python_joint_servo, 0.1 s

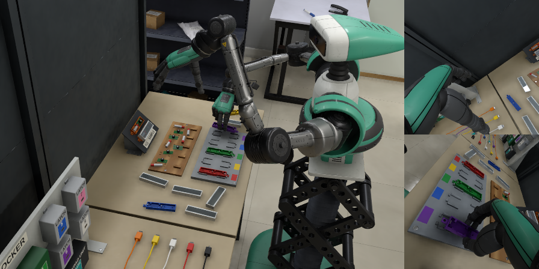R joints 62 63 -68 113 98 -56 -42, 419 -138 889, 0 3 -100, 15 99 3, 21, tips 14 28 124, 25 64 126, 6 64 125, -10 43 55, -22 42 51. L joints 108 54 -41 83 71 -115 18, 480 366 1332, 0 0 -100, -100 0 0, 96, tips 15 12 123, 21 -106 124, 4 -106 125, -13 -107 122, -28 -104 102. Torso joints 265. Base. Camera 194 1429 1946, 16 -80 -57, -97 -24 6
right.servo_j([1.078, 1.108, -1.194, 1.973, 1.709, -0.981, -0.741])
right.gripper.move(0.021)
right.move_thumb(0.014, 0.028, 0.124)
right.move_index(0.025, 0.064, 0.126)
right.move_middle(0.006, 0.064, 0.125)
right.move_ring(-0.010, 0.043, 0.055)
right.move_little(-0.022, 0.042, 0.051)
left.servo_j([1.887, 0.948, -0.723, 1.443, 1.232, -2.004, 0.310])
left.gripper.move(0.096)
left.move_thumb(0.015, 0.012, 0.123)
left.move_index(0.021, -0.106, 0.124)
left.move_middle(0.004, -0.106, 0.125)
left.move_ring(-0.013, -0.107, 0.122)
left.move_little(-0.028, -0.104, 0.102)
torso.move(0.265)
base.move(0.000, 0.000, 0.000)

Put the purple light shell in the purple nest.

right.servo_j([1.079, 1.056, -1.192, 1.938, 1.759, -1.056, -0.880])
right.gripper.move(0.007)
right.move_thumb(0.015, 0.040, 0.121)
right.move_index(0.023, 0.058, 0.124)
right.move_middle(0.006, 0.058, 0.123)
